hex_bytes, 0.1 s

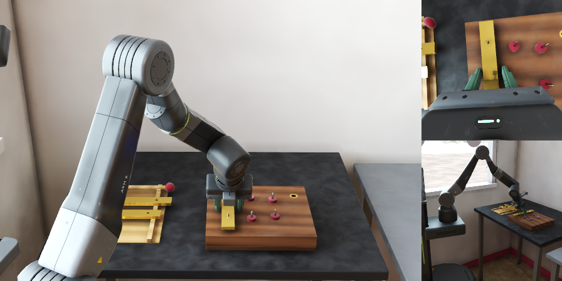R 43 783 1298, 1 86 50, 100 0 -3, 46. Camera 1644, 0 42 91, 100 1 0

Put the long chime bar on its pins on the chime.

8137F77C5800800800940
